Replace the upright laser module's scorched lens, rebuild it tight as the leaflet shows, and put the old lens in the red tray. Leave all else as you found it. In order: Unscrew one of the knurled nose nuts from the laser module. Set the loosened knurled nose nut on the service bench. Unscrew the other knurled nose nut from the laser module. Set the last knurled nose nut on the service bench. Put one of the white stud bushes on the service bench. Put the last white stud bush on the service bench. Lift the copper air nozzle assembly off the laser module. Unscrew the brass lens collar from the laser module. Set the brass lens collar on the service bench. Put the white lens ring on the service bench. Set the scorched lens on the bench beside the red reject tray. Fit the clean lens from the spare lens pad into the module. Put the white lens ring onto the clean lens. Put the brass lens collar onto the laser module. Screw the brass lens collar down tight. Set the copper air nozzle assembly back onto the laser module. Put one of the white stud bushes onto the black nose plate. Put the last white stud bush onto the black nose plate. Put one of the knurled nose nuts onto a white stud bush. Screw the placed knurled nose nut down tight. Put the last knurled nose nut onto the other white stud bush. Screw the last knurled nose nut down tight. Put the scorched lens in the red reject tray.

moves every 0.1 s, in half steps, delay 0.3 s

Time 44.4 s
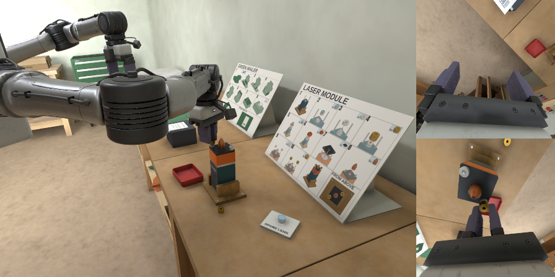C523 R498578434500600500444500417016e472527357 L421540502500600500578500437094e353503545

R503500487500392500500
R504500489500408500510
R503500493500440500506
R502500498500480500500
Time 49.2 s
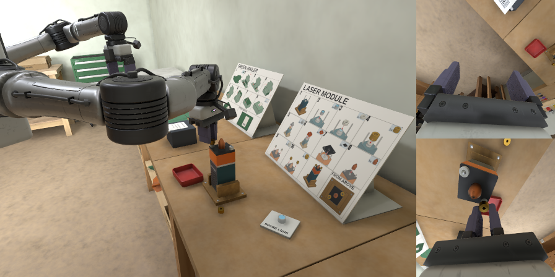C523 R498578434500600500444500417016e472527357 L421540502500600500578500437094e353503545

R503500487500392500500
R506500489500408500510
R505500493500440500506
R503500497500472500500
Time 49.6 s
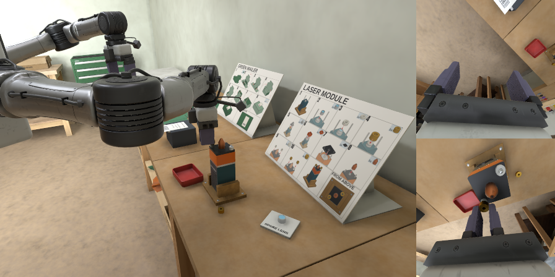C523 R497578431500600500517500401016e470526354 L421540502500600500578500437094e353503545

R502500500500490500500
hold
hold
hold
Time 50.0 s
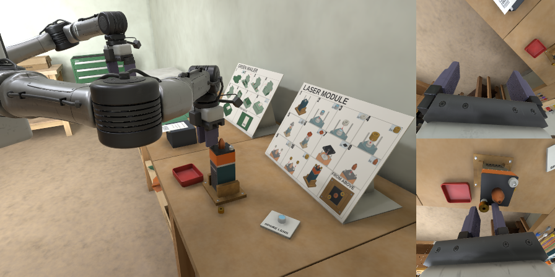C523 R498578430500600500560500420026e470526353 L421540502500600500578500437094e353503545

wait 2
R497500505500550500500
R494500511500598500500
R495500515500620500500
R499500516500620500500
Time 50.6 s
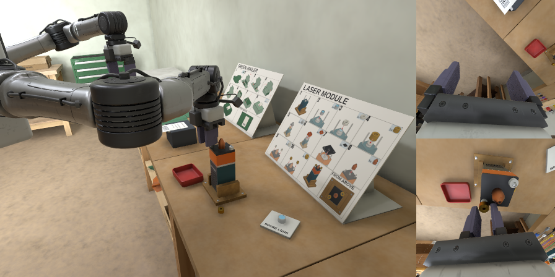C523 R498578430500600500558500419022e470526353 L421540502500600500578500437094e353503545

R503500516500620500500
R505500513500622500500e509498512
R509500512500622500500e509494512
R512500510500620500500
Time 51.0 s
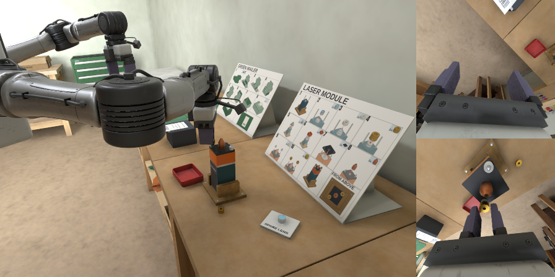C523 R497578433500600500477500403022e471527355 L421540502500600500578500437094e353503545

R512500508500608500500
R509500504500592500490
R507500503500560500500
R502500500500520500500
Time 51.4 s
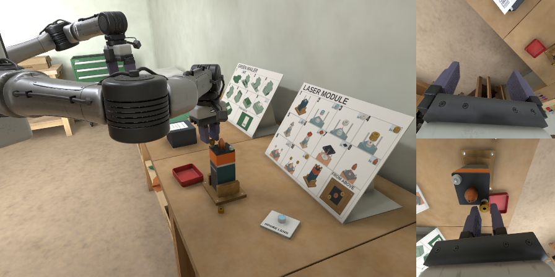C523 R499578435500600500411500455022e472527358 L421540502500600500578500437094e353503545

R496498499500460500500
R489500496500408500500
R488500492500384500500
R490500490500380500500
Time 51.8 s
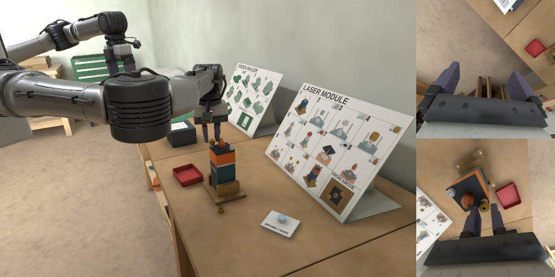C523 R500578436500600500401500485020e473527359 L421540502500600500578500437094e353503545

R491500488500380500493
R495500487500378500500
R499500484500378500500
R501500485500382500500
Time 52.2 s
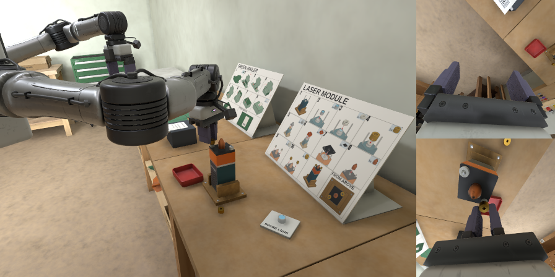C523 R498578434500600500444500417017e472527357 L421540502500600500578500437094e353503545

R503500487500392500500
R506500489500408500510
R505500493500440500505
R502500498500480500500
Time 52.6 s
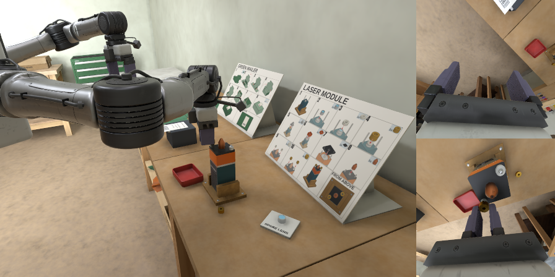C523 R497578431500600500527500404017e470527354 L421540501500600500578500437094e353503545

R499500504500540500500
R496500511500590500500e506496507
R497500515500616500500e508496510
R499498516500620500500e508498510
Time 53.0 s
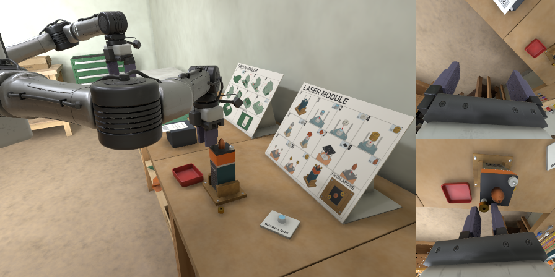C523 R498578430500600500555500417026e470527353 L421540502500600500578500437094e353503545

R501500516500622500500e507502513
R505500513500622500500e507500513
R509500512500622500500
R511500512500618500500
